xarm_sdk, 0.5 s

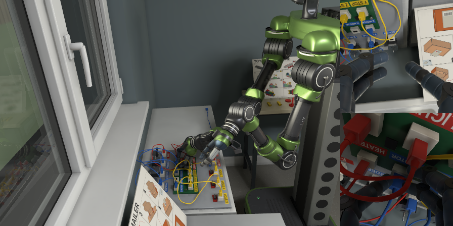R 643 173 45, 54 -10 -84, -33 89 -32, 14, tips 0 -13 146, 12 22 146, -12 13 144. L 533 416 224, 63 1 -78, 16 98 15, 22, tips 0 20 145, 12 -19 146, -12 -20 147. Base. Camera 586 1323 877, 6 -90 -44, -100 -3 -8
right.set_servo_cartesian([643.0, 172.9, 45.4, -159.3, 26.8, -150.1])
right.set_gripper_position(92)
right.move_thumb(0.0, -12.9, 145.5)
right.move_index(11.5, 22.2, 146.3)
right.move_middle(-11.5, 13.4, 144.0)
left.set_servo_cartesian([532.6, 415.8, 223.8, 169.4, 37.7, 164.3])
left.set_gripper_position(151)
left.move_thumb(0.0, 20.4, 145.1)
left.move_index(11.5, -18.8, 146.5)
left.move_middle(-11.5, -19.6, 146.6)
base.move(0.0, 0.0, 0.0)

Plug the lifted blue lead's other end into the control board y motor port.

right.set_servo_cartesian([643.3, 172.3, 45.0, -159.2, 26.0, -150.1])
right.set_gripper_position(184)
right.move_thumb(0.0, -26.7, 145.0)
right.move_index(11.5, 22.5, 146.4)
right.move_middle(-11.5, 25.7, 147.1)
left.set_servo_cartesian([533.7, 416.2, 223.4, 169.5, 37.7, 164.3])
left.set_gripper_position(196)
left.move_thumb(0.0, 24.4, 145.1)
left.move_index(11.5, -22.7, 146.5)
left.move_middle(-11.5, -22.6, 146.6)
